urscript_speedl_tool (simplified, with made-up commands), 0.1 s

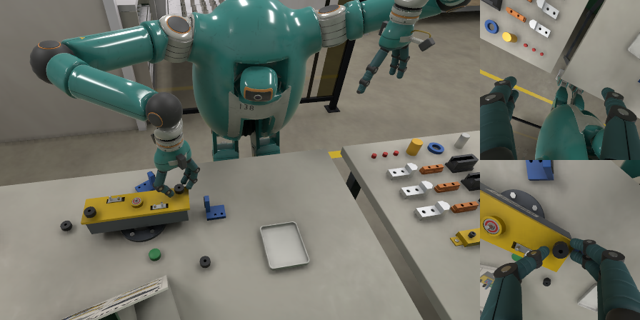R -146 593 500, 0 100 0, 73 0 69, 32, tips 0 -25 145, 12 23 146, -12 24 147. L 369 396 702, 0 100 -1, -81 -1 -59, 126, tips 0 75 145, 12 -74 147, -12 -74 147. Base. Camera 1548, 1 70 71, 100 -2 0

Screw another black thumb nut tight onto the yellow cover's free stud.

right: speedl(in_tool([-0.003, -0.005, -0.006, -0.07, 0.04, -2.00]), a=5)
right: rq_move(190)
right: set_thumb([0.000, 0.000, 0.000])
right: set_index([0.000, 0.000, 0.000])
right: set_middle([0.000, 0.000, 0.000])
left: speedl(in_tool([0.000, 0.000, 0.000, 0.00, 0.00, 0.00]), a=5)
left: rq_move(0)
left: set_thumb([0.000, 0.000, 0.000])
left: set_index([0.000, 0.000, 0.000])
left: set_middle([0.000, 0.000, 0.000])
set_base([0.000, 0.000, 0.00])
